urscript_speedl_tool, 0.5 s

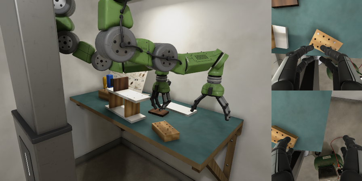R 354 333 767, 0 100 1, 79 0 -62, 126, tips 18 -79 144, 18 79 144, -18 79 143, -18 -79 144. L 136 358 903, -1 100 1, 73 1 -69, 16, tips 18 16 147, 18 -16 147, -18 -16 147, -18 16 147. Base. Camera 503, 0 28 96, 100 0 0

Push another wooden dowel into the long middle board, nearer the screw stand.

speedl(in_tool([0.000, 0.000, 0.000, 0.00, 0.00, 0.00]), a=5) # right
rq_move(0) # right
set_thumb([0.000, 0.000, 0.000]) # right
set_index([0.000, 0.000, 0.000]) # right
set_middle([0.000, 0.000, 0.000]) # right
set_ring([0.000, 0.000, 0.000]) # right
speedl(in_tool([-0.069, 0.125, 0.113, 0.00, 0.00, -0.21]), a=5) # left
rq_move(222) # left
set_thumb([0.000, 0.000, 0.000]) # left
set_index([0.000, 0.000, 0.000]) # left
set_middle([0.000, 0.000, 0.000]) # left
set_ring([0.000, 0.000, 0.000]) # left
set_base([0.000, 0.001, 0.001])
